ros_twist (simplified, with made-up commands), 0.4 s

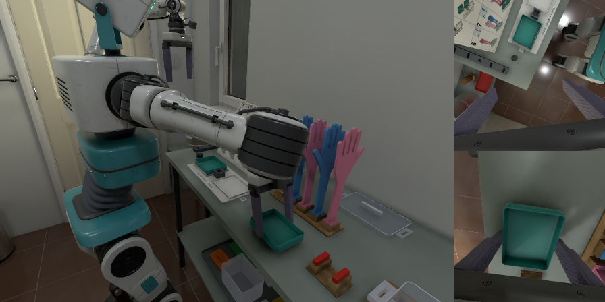R 318 -425 39, -4 -25 -97, 98 -18 0, 99. L 372 172 398, 0 0 -100, -92 -39 0, 128. Base. Camera -139 -736 497, 60 70 -39, 76 -65 2

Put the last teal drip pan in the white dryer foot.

right_twist: {linear: {x: 0.042, y: 0.201, z: 0.063}, angular: {x: 0.00, y: 0.00, z: 0.00}}
right_gripper: {position: 0.096}
left_twist: {linear: {x: 0.000, y: 0.000, z: 0.000}, angular: {x: 0.00, y: 0.00, z: 0.00}}
left_gripper: {position: 0.128}
cmd_vel: {linear: {x: 0.000, y: 0.000}, angular: {z: 0.000}}
